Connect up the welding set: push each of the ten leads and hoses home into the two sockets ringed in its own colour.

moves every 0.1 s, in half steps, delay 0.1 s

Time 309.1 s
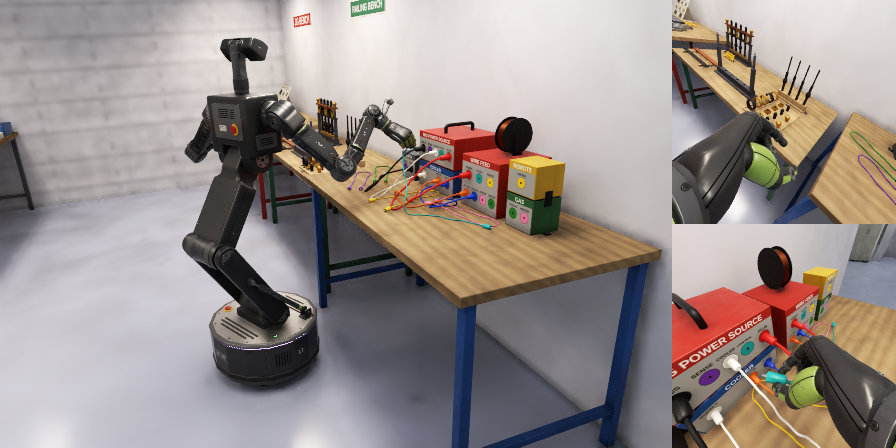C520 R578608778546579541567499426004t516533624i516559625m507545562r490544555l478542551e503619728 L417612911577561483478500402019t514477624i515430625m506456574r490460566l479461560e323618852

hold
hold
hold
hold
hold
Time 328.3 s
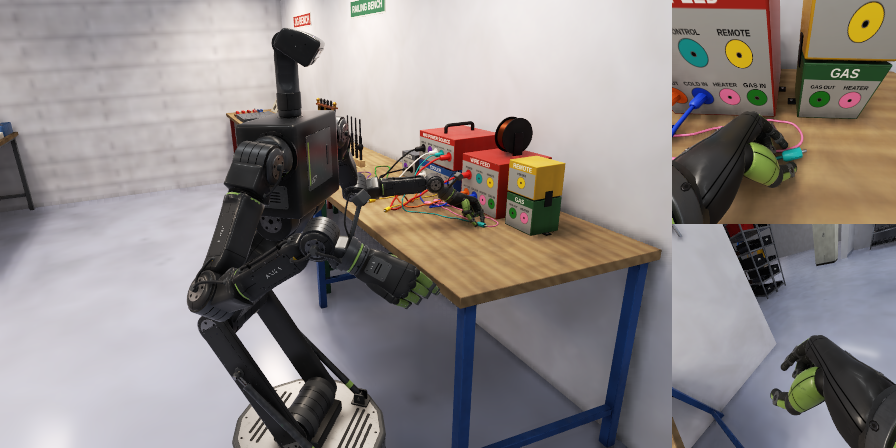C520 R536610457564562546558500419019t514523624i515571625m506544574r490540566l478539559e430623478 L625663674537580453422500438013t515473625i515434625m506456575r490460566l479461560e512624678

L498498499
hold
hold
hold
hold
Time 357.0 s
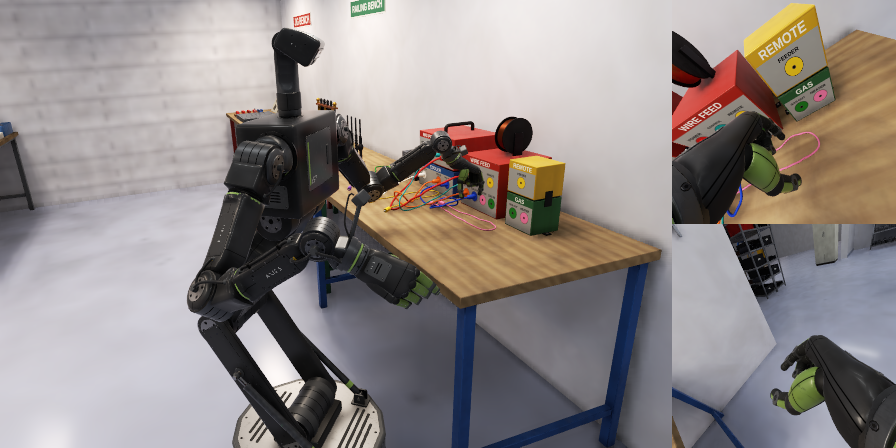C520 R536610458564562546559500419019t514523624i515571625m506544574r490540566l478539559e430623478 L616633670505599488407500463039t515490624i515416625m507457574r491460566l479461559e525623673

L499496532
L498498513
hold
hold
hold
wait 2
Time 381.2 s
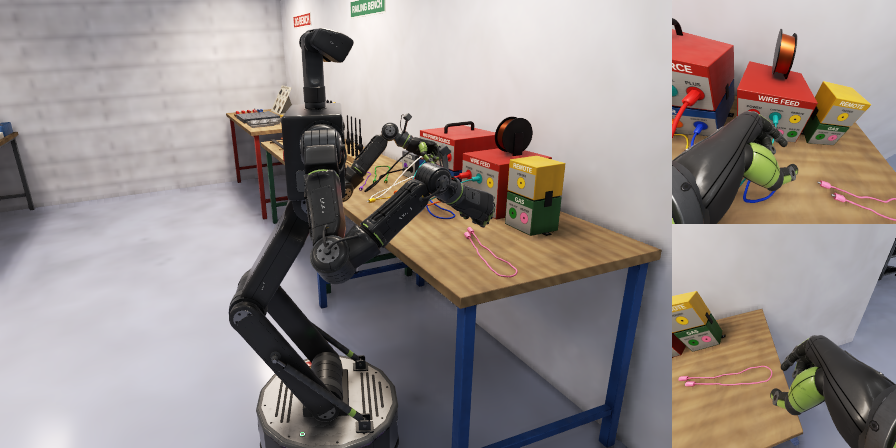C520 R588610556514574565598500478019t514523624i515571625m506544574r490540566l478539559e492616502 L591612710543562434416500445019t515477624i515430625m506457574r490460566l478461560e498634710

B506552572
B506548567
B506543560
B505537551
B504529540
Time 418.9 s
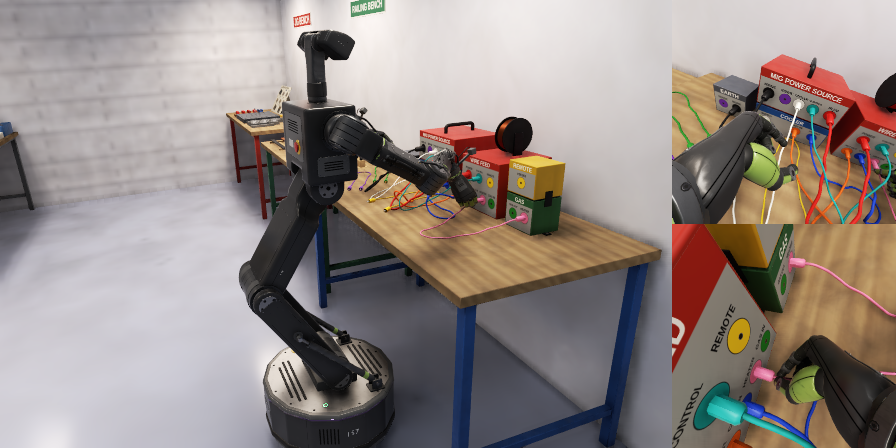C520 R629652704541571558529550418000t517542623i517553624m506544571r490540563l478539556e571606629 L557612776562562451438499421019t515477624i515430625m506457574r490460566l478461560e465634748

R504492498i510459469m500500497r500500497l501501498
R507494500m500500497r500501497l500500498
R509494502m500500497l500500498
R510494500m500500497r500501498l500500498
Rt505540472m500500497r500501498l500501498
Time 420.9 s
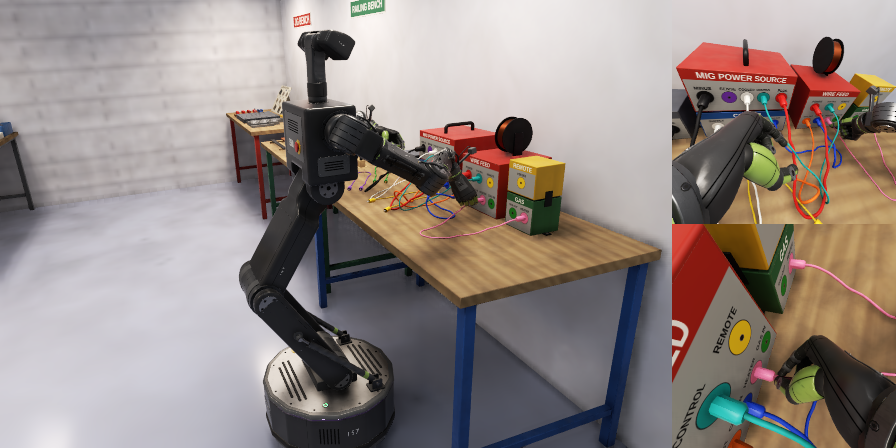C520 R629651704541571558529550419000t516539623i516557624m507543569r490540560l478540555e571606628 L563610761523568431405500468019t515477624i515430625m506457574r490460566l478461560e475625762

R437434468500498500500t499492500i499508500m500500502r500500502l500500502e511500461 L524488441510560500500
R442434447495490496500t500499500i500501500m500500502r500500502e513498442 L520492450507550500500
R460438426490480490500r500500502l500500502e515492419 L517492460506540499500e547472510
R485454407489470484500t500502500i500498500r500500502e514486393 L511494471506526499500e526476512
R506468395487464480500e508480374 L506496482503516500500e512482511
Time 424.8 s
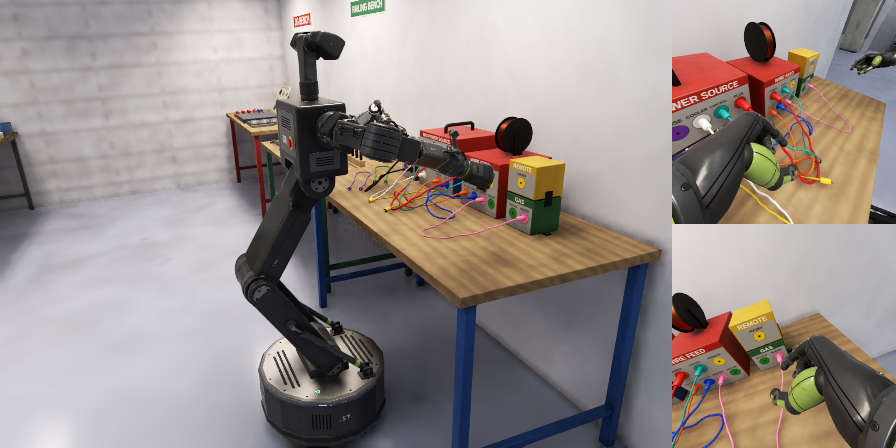C520 R609611633516561577598500479019t515523624i515571625m506543574r490540566l479539560e523560553 L560608767483574435403500525019t515477624i515430625m506457574r490460566l478461560e485614789

B499563500
B499563499
B499562499
B498559500
B498554501
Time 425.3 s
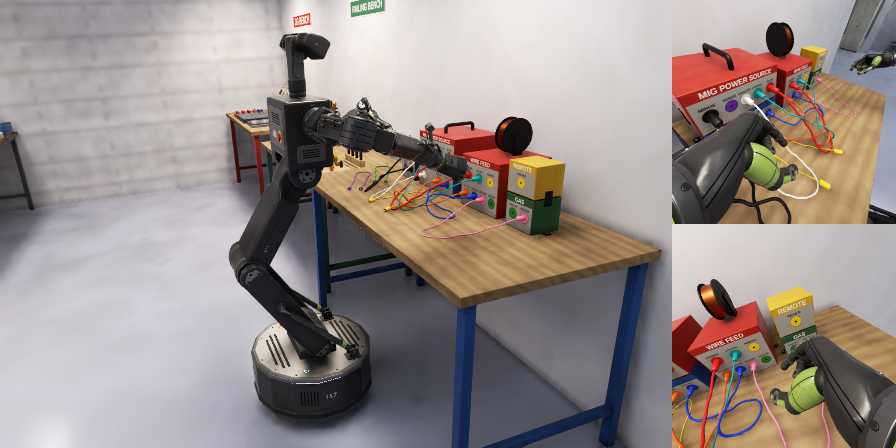C520 R597611665517561577598500479019t515523624i515571625m506543574r490540566l479539560e511560585 L548608799483574435403500525019t515477624i515430625m506457574r490460566l478461560e473614821

B499548500
B500541500
B500532500
B500522500
B499512499
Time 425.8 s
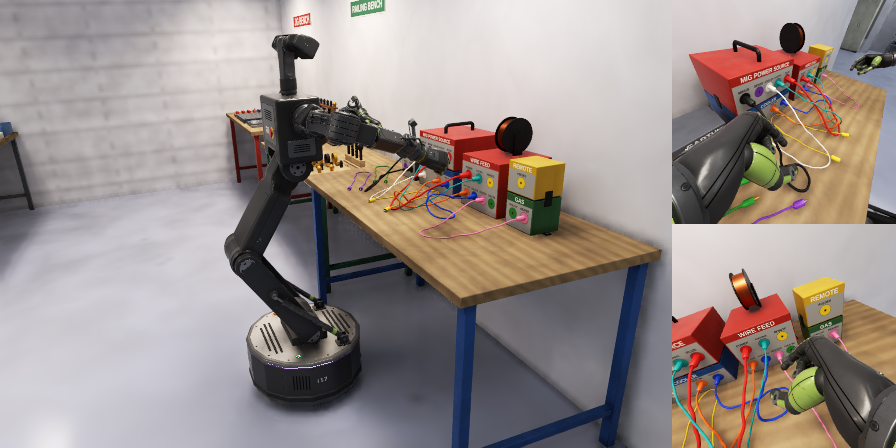C520 R588611688516562577598500479019t515523624i515571625m506543574r490540566l479539560e503560608 L539608823483574435403500525019t515477624i515430625m506457574r490460566l478461560e464614844

hold
hold
hold
hold
hold
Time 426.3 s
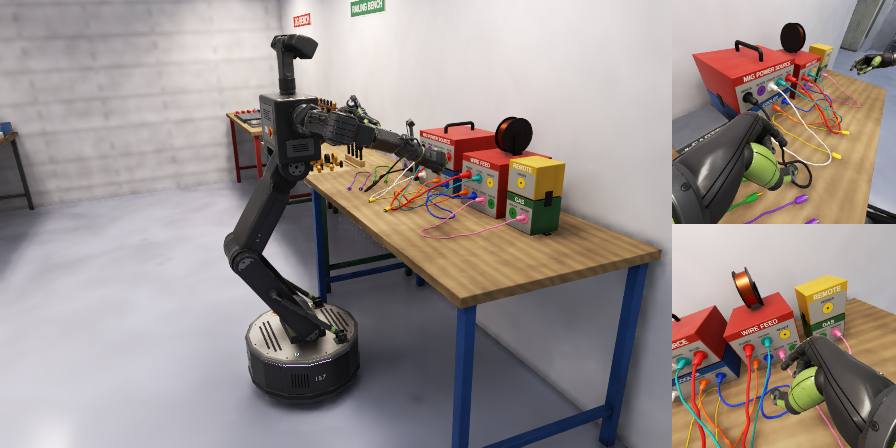C520 R587611689517561577598500479019t515523624i515571625m506543574r490540566l479539560e501560610 L538608824483574435403500525019t515477624i515430625m506457574r490460566l478461560e463614846

hold
hold
hold
hold
L494512498
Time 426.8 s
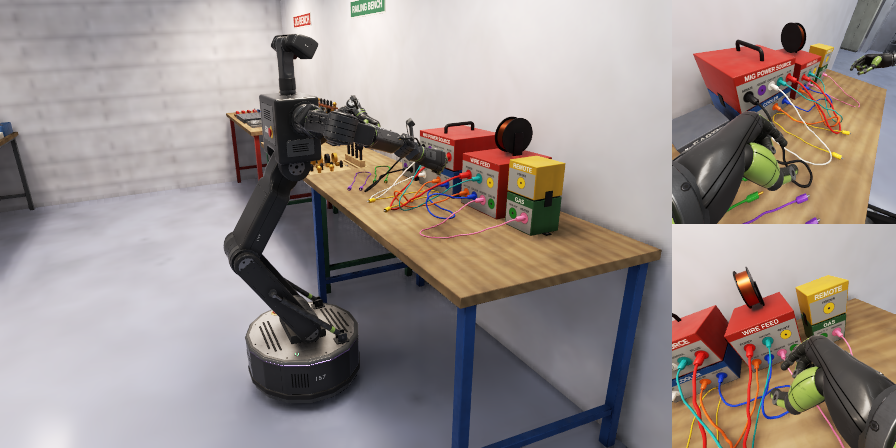C520 R587611690517561577598500479019t515523624i515571625m506543574r490540566l479539560e501560611 L538608824483574435403500525019t515477624i515430625m506457574r490460566l478461560e463614847

L487530498
L478558496
L469582495
L463598493
L463606493
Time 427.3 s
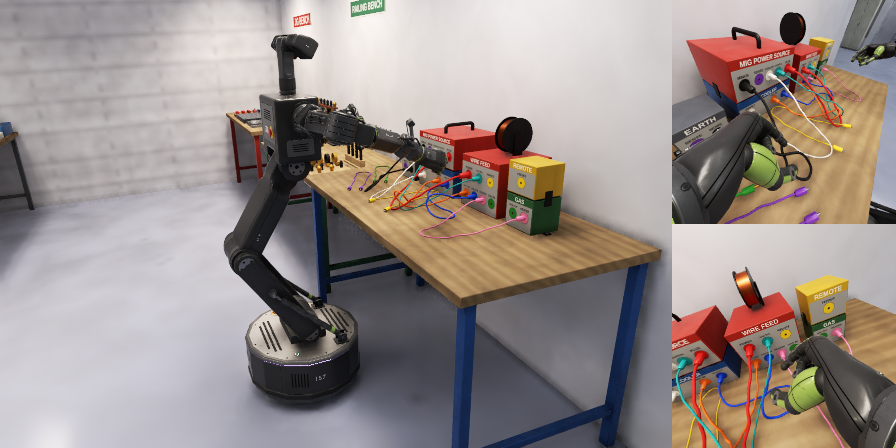C520 R587611690516561577598500479019t515523624i515571625m506543574r490540566l479539560e501560611 L534620823483574435403500525019t515477624i515430625m506457574r490460566l478461560e456620844

L466610489
L472606487
L482592487
L490572487
L494548491
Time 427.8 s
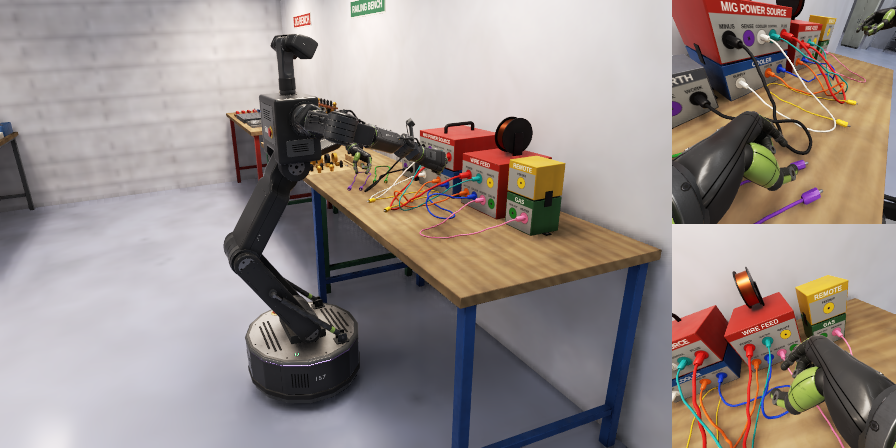C520 R587611690517561577598500479019t515523624i515571625m506543574r490540566l479539560e501560611 L527648820483574435403500525019t515477624i515430625m506457574r490460566l478461560e443629836

L495528494
L497512498
hold
hold
hold
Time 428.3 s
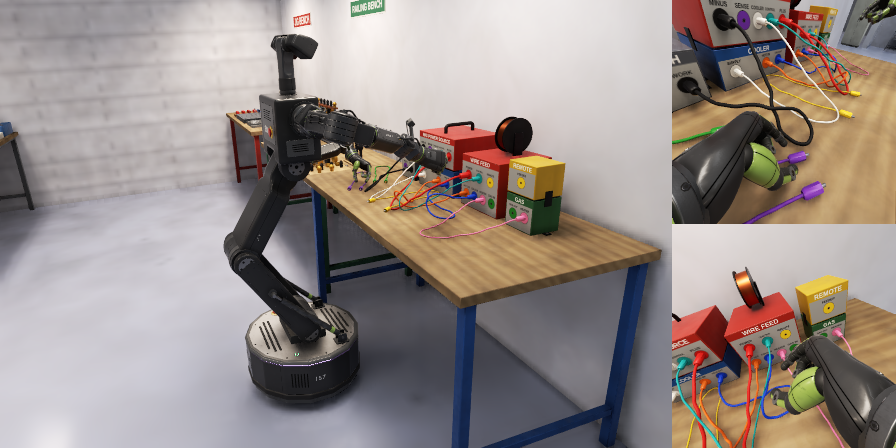C520 R587611690517561577598500479019t515523624i515571625m506543574r490540566l479539560e501560611 L526656819483574435403500525019t515477624i515430625m506457574r490460566l478461560e441630834

hold
hold
L499496502
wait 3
L498500499t500498500i500502500
L499504494500498500500t500492499i501508499m500500499r500500498l501500498
L499506492t500498500i500503500m500500501r500500499l501500500
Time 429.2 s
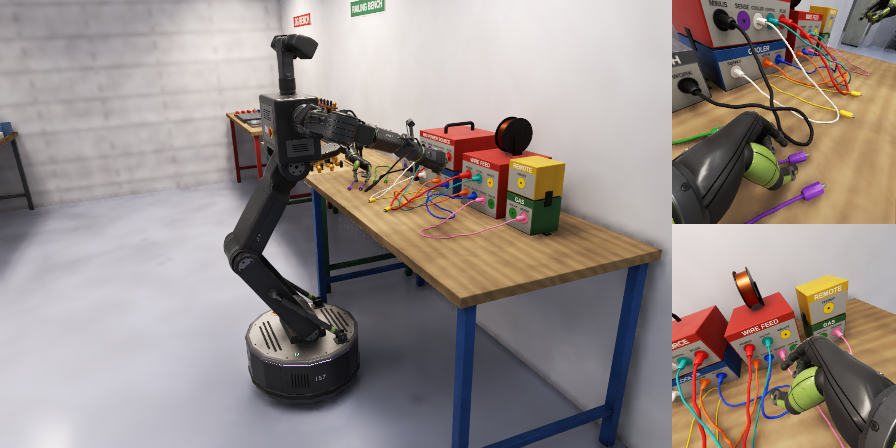C520 R587611690517561577598500479019t515523624i515571625m506543574r490540566l479539560e501560611 L526656818483574435403500525017t515476624i515431625m506457574r490460566l478461560e441630834

L497506490500496500500t500491498i501509498m500500499r500500498l500500498
L497506490t500499500i500502500m500500501r500500501l500500501
L499506492500496500500t500492499i501508498m500500498r500500499l500500499
L499504492t500504501i499495501m500500501r500500501l500500501
L499506492501498498500
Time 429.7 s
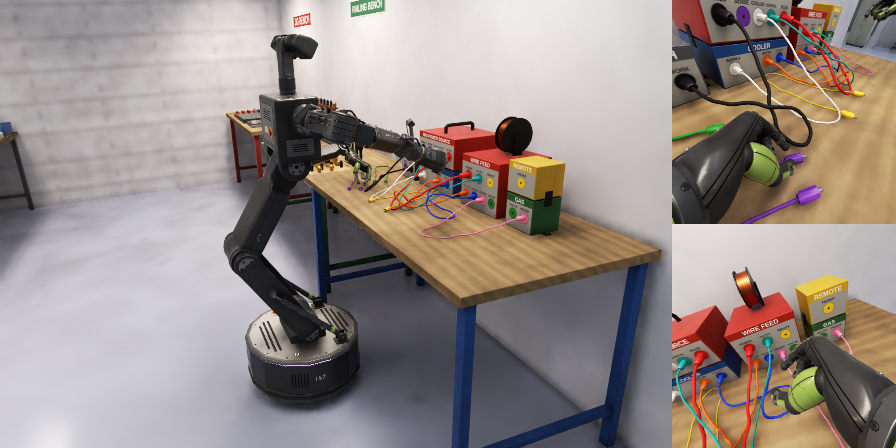C520 R587611690517561577598500479019t515523624i515571625m506543574r490540566l479539560e501560611 L526658816485574435402500522004t516467623i516440624m506457573r490460565l479461559e440632832

L498508493
L498508496500498500500
L498510499
L498510499
L498510499
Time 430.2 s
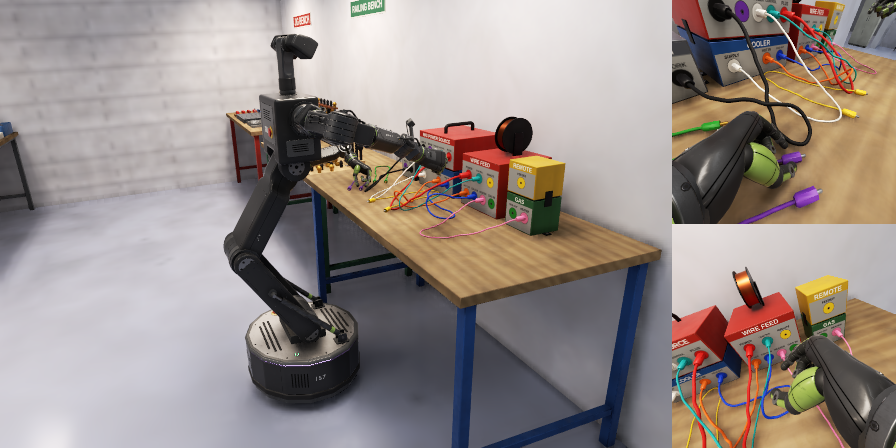C520 R587611690517561577598500479019t515523624i515571625m506543574r490540566l479539560e501560611 L526661814486574435402500520013t515473624i515434625m506457574r490460566l478461559e439633830

L498510499
L498510499
L497510500
L497510500
L497498500
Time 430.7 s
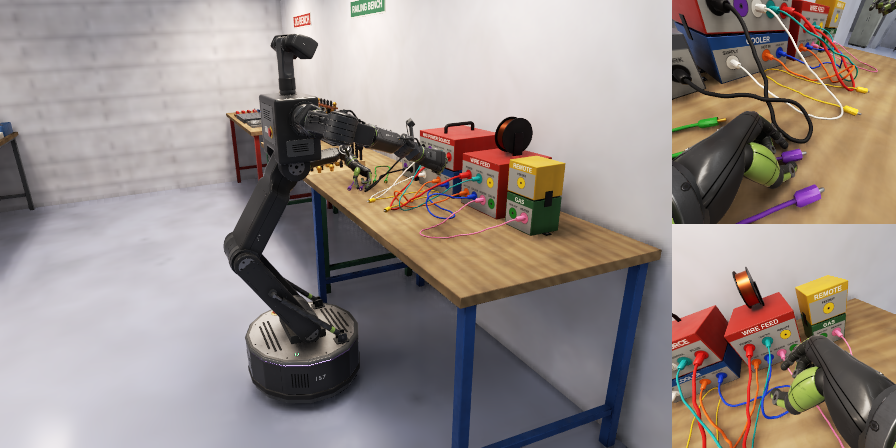C520 R587611690517561577598500479019t515523624i515571625m506543574r490540566l479539560e501560611 L526663814487574435402500520013t516473624i516434625m506457574r490460566l478461559e439633830

Lt498501501
hold
Lt499500500
Lt499500500
hold
Lt499495500i500504500
hold
Lt499495500i500504500
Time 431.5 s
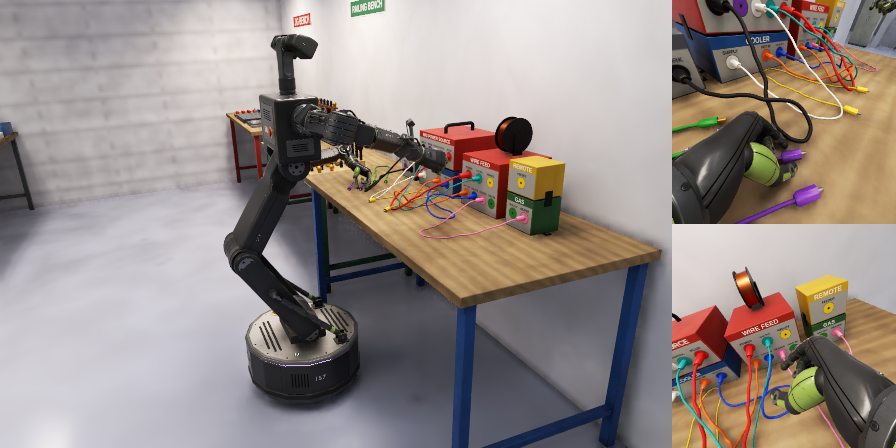C520 R587611690517561577598500479019t515523624i515571625m506543574r490540566l479539560e501560611 L526663814486574435402500520012t516473625i515434625m506457574r490460566l478461559e439633830

Lt499495500i500505500
Lt499495500
Lt499497500
Lt500489497i502509497m500500499r500500499l501500499
Lt501476490i504522490m500500497r500500497l501500497
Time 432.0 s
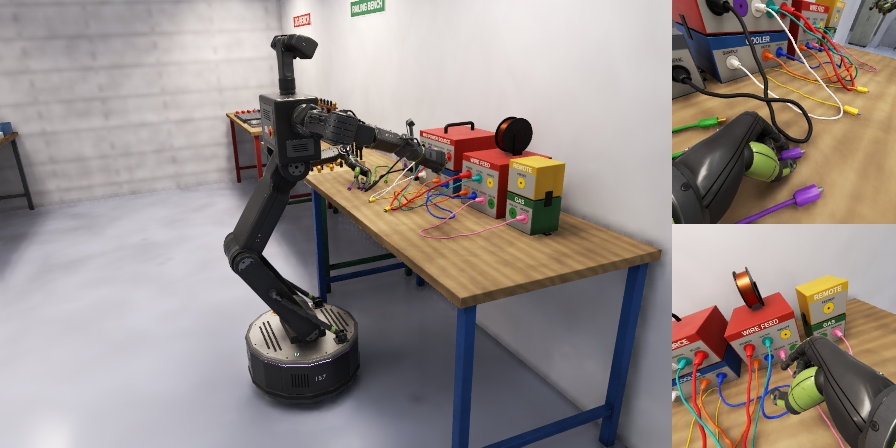C520 R587611690517561577598500479019t515523624i515571625m506543574r490540566l479539560e501560611 L526663814486574435402500520005t516468625i515439626m506457574r490460566l478461559e439633830

Lt503467484i506531484
Lt502475489i505524489m500500497r500500497l501500497
Lt501484494i503516494m500500497r500500497l501500498
Lt501485495i503515495m500500497l500500498
Lm500500497r500500497l500500498
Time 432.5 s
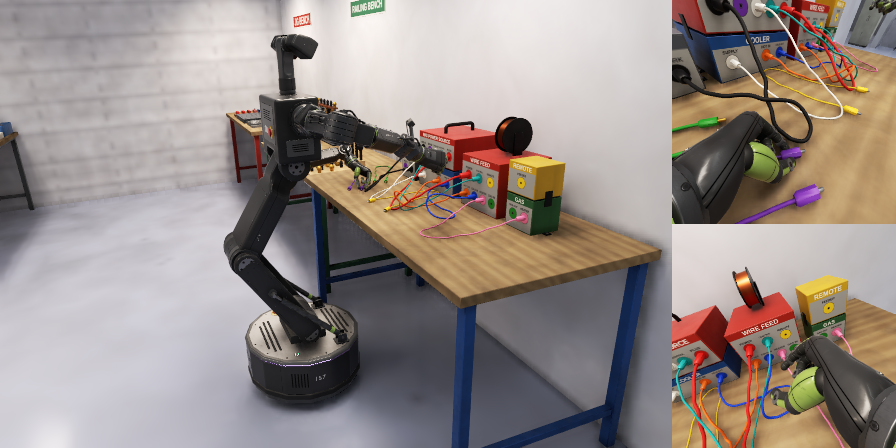C520 R587611690517561577598500479019t515523624i515571625m506543574r490540566l479539560e501560611 L526663814486575435402500520003t516466624i516440625m506456571r490460562l479461556e439633830

Lm500500497l500500498
Lm500500497r500499497l500499498
L499494502
L499480502m500500497l500499498
L502460504500498500500r499499499
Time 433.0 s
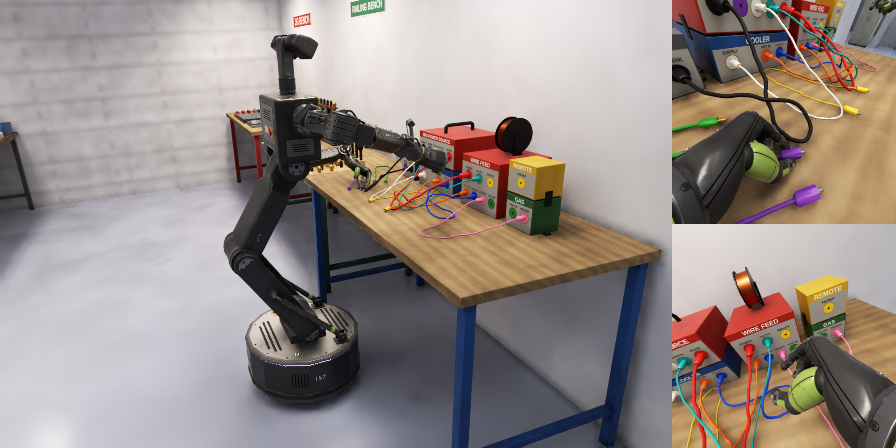C520 R587611690517561577598500479019t515523624i515571625m506543574r490540566l479539560e501560611 L526663814486574435402500520003t516466624i517440625m507456566r490460558l479460553e439633830

L510438510500488500500
L525424521501474498500m500499498r500499499l500499499
L541432533501456498500
L552448544501444498500
L556460546500438500500t502482493i502518493r499498499
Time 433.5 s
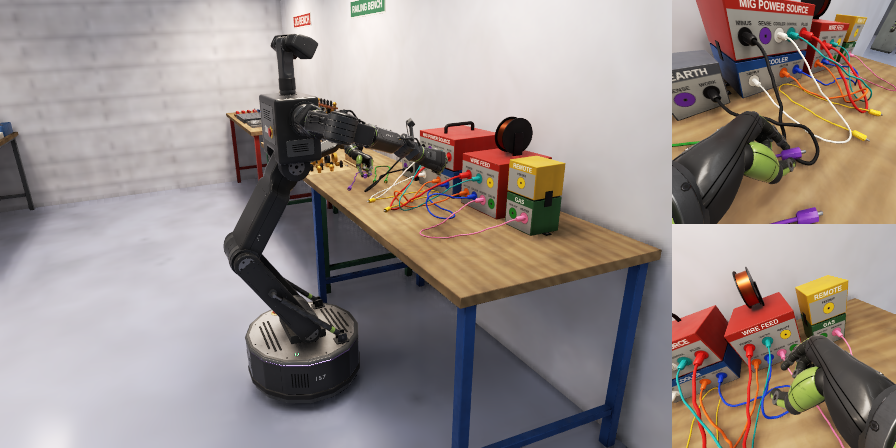C520 R587611690517561577598500479019t515523624i515571625m506543574r490540566l479539560e501560611 L532648818499575434400500501004t516466624i517440625m507455563r490458556l478459551e439631832

L556466546502436501500t503478491i503521491e517514477
L552476548503436500500t503474490i504524489e521518468
L547482547503434500500t503472487i504528486e526520462
L544488548503432500500t504469485i505531484e533522455
L542494548502432501500t505466484i507532483e543522445
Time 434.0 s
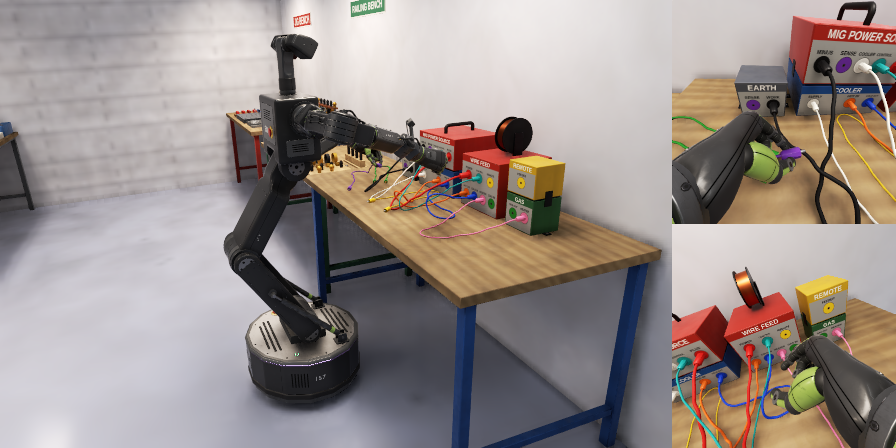C520 R587611690517561577598500479019t515523624i515571625m506543574r490540566l479539560e501560611 L548640832535576446416500445003t516466624i516440625m507455562r489457556l478458551e444635826

L537498547502432501500
L532502544502430501500t504467484e555512439
L526508539502428504500e546504462
L517512535502428504500e539496484
L504518528502428501500e534494495
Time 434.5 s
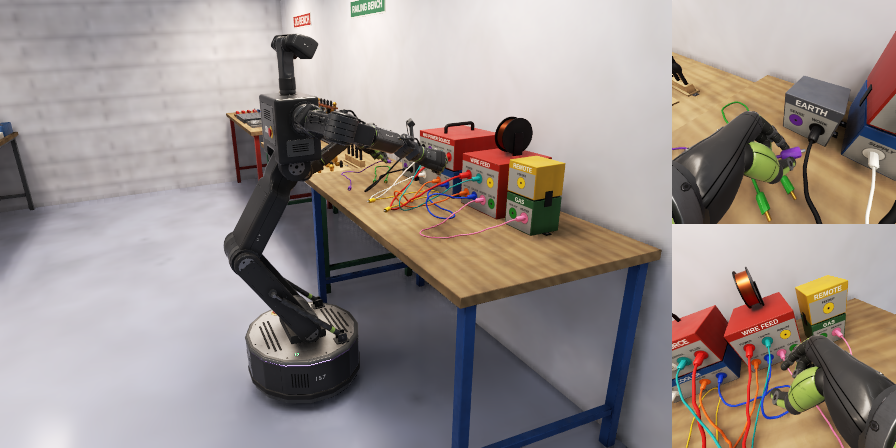C520 R587611690517561577598500479019t515523624i515571625m506543574r490540566l479539560e501560611 L559640845559577478466499406003t517465624i516440625m507455562r489457556l478458551e456638813

L496522522502428501500t503470486i506529485e534490501
L499528522500430503500t504467484i507532483e546482509
L513532522500440500500e555474516
L535532523500466500500t503470486i506529485e553470526
L547526524500488500500t503475489i505525488e548470523
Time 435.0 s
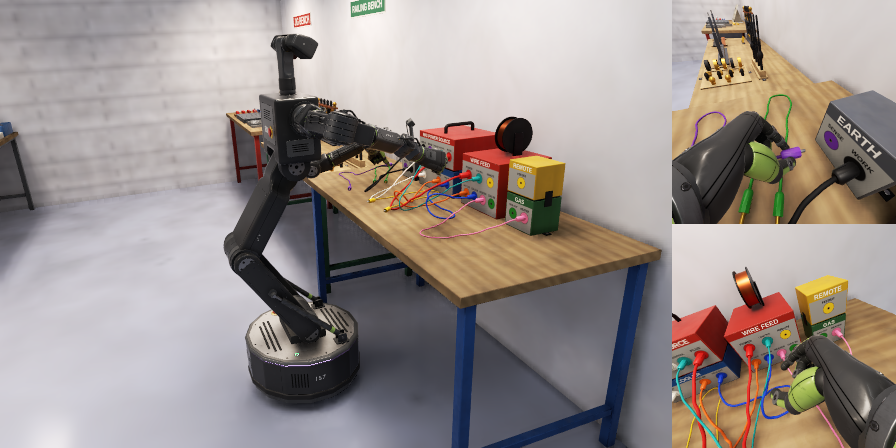C520 R587611690517561577598500479019t515523624i515571625m506543574r490540566l479539560e501560611 L562647853559579517528500404003t517465624i516440625m507455562r489457556l478458551e468635814

L539514519t502478491i504523490e535476516
L523504509t502474489i505526488e522482511
L506498505500500500500t503472488i504528487e510492507
Lt503480493i500521491
L497498500t503486495i501515494
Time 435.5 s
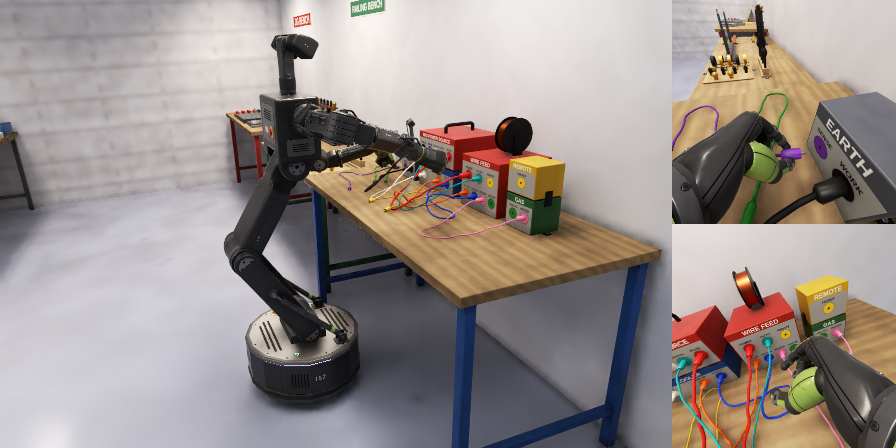C520 R587611690517561577598500479019t515523624i515571625m506543574r490540566l479539560e501560611 L570651857558579521534500406003t515465624i517440625m507455562r489457556l478458551e476629819

Lt503485495
hold
hold
L505500504
L514500505499498502500
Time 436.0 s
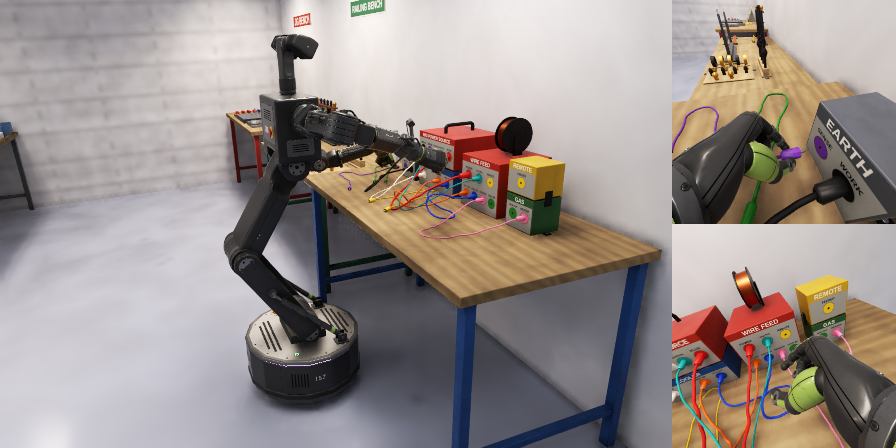C520 R587611690517561577598500479019t515523624i515571625m506543574r490540566l479539560e501560611 L570651857558579521534500406004t516466624i516440625m507455562r489457556l478458551e476629819

L521500508e528480506
L526502509499496502500e529474514
L520502510e524478511
L512498507
hold
